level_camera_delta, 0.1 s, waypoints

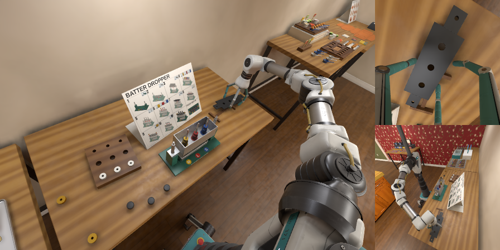R 396 745 810, -8 99 -7, 57 -1 -82, 97, tips 0 -69 199, 46 27 200, -35 23 200. Base. Camera 1627, 11 78 62, 99 -13 0

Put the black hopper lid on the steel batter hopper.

R499487500500501500486t500502500i500500500m504495499 B500500500
